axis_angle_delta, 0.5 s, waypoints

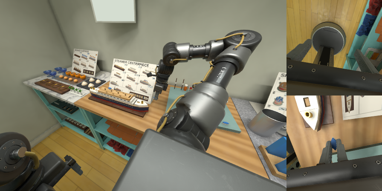R 245 -571 113, 16 2 -99, 13 -99 0, 13. L 316 -21 127, 0 0 -100, 0 -100 0, 110. Base. Head -63 35. Camera 90 -79 490, 37 -73 -58, -89 -45 0

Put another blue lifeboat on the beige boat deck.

right position: 19.2 5.0 5.1; rotation: -0.08 -0.26 -0.96 2.5; gripper: 0.7
left position: 0.0 0.1 0.0; rotation: -0.76 0.64 0.07 0.1
base: 0.0 0.0 0.0
